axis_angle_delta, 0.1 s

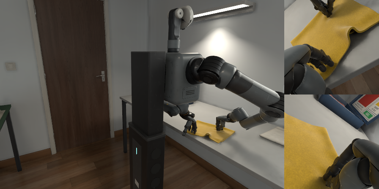R 476 -26 20, 5 19 -98, 29 94 20, 0, tips 15 45 122, 24 50 125, 6 49 124, -13 47 121. L 236 24 30, -14 -2 -99, -98 -16 14, 88, tips 16 6 124, 28 -98 124, 6 -99 125, -17 -99 121. Base. Camera -528 -699 561, 47 84 -26, 87 -49 0

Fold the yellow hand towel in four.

right position: 0.0 0.0 -0.3; rotation: -0.43 0.90 -0.10 0.2; thumb: 0.6 2.7 -1.4; index: -0.2 -2.0 -0.9; middle: 0.0 -0.8 -0.4; ring: 0.0 0.0 0.0
left position: 0.0 0.0 -0.1; rotation: 0.16 0.99 0.03 0.1; gripper: 8.7; thumb: 0.0 0.0 0.0; index: 0.0 0.0 0.0; middle: 0.0 0.1 0.0; ring: 0.0 0.1 0.0
base: 0.0 0.0 0.0
